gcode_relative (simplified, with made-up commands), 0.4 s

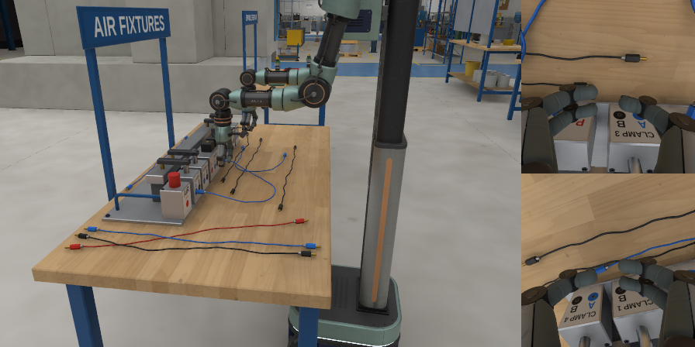R 473 -216 90, -1 0 -100, 17 99 0, 23, tips 0 -21 129, 12 19 130, -12 20 131. L 460 214 80, 0 -1 -100, -6 100 -1, 23, tips 0 21 129, 12 -19 130, -12 -19 130. Base. Camera 26 1522 584, 21 -91 -37, -98 -22 -1

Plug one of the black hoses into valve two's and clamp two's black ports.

T1 G91 G1 X-1.4 Y-20.0 Z-3.2 A-0.1 B0.1 C-9.4 S23.1
T2 G91 G1 X-4.0 Y2.9 Z-1.7 A-0.1 B0.1 C9.3 S23.3
